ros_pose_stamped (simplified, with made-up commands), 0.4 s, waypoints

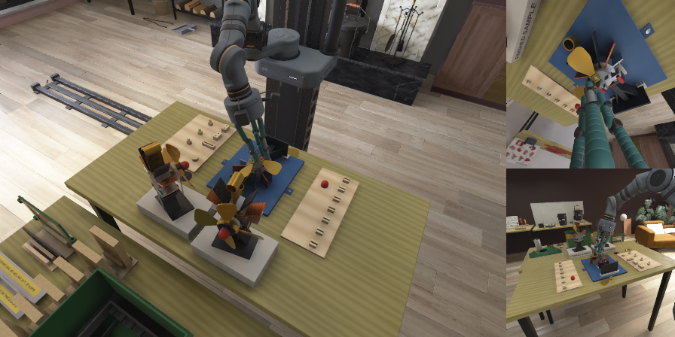R 601 217 112, -1 35 -94, -5 -94 -35, 24. Base. Camera 1177 529 745, -59 -35 -73, -52 85 1
pose: {position: {x: 0.6013, y: 0.2171, z: 0.1120}, orientation: {x: -0.984, y: 0.022, z: 0.008, w: 0.179}}
gripper: {position: 0.0241}
base: {forward: 0.0000, left: 0.0000, turn_left: 0.000}

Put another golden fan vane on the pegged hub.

pose: {position: {x: 0.6292, y: 0.1521, z: 0.1520}, orientation: {x: -0.984, y: 0.021, z: 0.007, w: 0.177}}
base: {forward: 0.0000, left: 0.0001, turn_left: 0.000}
